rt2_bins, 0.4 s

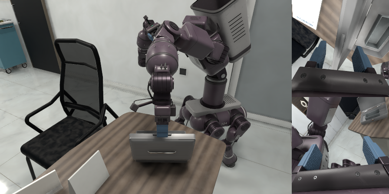R 467 -76 412, -9 98 -17, 91 1 -40, 94. L 698 651 239, 7 23 -97, -30 -92 -24, 60. Camera 892 1187 713, -21 -84 -50, -96 27 -3

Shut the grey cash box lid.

0 128 128 128 128 128 128 0 129 128 97 129 127 128 92
